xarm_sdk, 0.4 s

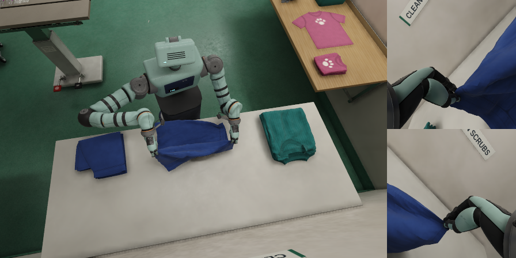R 485 -261 238, 27 -6 -96, 94 -20 27, 0, tips 13 34 104, 18 40 105, 4 39 105. L 559 158 171, 27 -6 -96, -94 20 -27, 1, tips 12 -28 105, 18 -41 105, 3 -41 106. Base. Camera 773 -165 1147, -35 14 -93, 37 93 0
right.set_servo_cartesian([485.5, -261.0, 238.1, 164.3, -0.1, 77.7])
right.set_gripper_position(0)
right.move_thumb(13.1, 34.0, 104.4)
right.move_index(18.4, 40.3, 104.9)
right.move_middle(3.7, 38.8, 104.9)
left.set_servo_cartesian([559.4, 158.3, 170.6, -164.1, 0.0, -102.1])
left.set_gripper_position(8)
left.move_thumb(12.3, -27.6, 104.5)
left.move_index(17.6, -41.4, 105.2)
left.move_middle(3.1, -40.6, 106.4)
base.move(0.0, 0.0, 0.0)

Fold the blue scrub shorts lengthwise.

right.set_servo_cartesian([481.1, -260.7, 240.2, 164.4, -0.1, 77.8])
right.move_thumb(19.1, 71.9, 79.0)
right.move_index(13.1, 13.2, 87.2)
right.move_middle(4.5, 25.4, 95.9)
left.set_servo_cartesian([556.6, 158.8, 172.5, -163.9, 0.0, -102.0])
left.set_gripper_position(0)
left.move_thumb(18.5, -67.8, 80.8)
left.move_index(14.7, -15.2, 89.1)
left.move_middle(5.2, -24.4, 95.4)
base.move(0.1, -0.1, 0.0)
